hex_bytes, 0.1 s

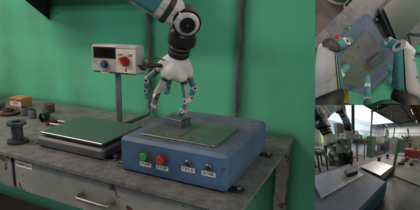R 27 249 1096, -19 93 33, 58 -17 80, 109, tips 0 -66 147, 57 -18 147, 35 49 147, -35 49 147, -57 -19 147. Camera 465, 0 23 97, 100 1 0

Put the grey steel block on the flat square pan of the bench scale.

8138CA87586D73384962580081D8007D480D8007E67DE8007F681180082980C800
